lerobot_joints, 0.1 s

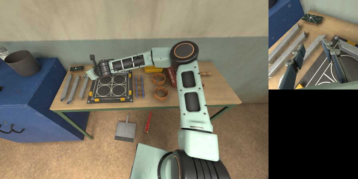R joints -5 71 71 99 -126 32 -111, 445 601 921, 32 73 -60, 91 -41 -1, 50. Torso joints 324. Base. Camera -7 154 1454, 59 16 -79, 26 -97 0
{"j1.pos": -5.4, "j2.pos": 71.2, "j3.pos": 71.0, "j4.pos": 99.2, "j5.pos": -126.3, "j6.pos": 32.2, "j7.pos": -110.6, "grip.pos": 36, "t1.pos": 324.4, "forward.pos": 0.0, "left.pos": 0.0, "turn_left.pos": 0.0}

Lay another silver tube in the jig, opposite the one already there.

{"j1.pos": -13.4, "j2.pos": 73.2, "j3.pos": 72.9, "j4.pos": 98.9, "j5.pos": -132.0, "j6.pos": 47.1, "j7.pos": -97.9, "grip.pos": 38, "t1.pos": 324.5, "forward.pos": 0.0, "left.pos": 0.0, "turn_left.pos": 0.0}
